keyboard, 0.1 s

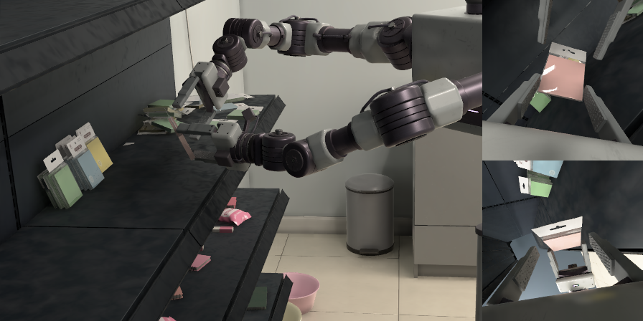R -148 434 1784, -46 53 -71, 27 85 45, 94. L -142 468 1716, -86 0 51, 28 85 46, 78. Camera 568, -2 29 96, 100 6 0

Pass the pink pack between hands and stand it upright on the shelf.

R> a5 f5 s7 L> x9
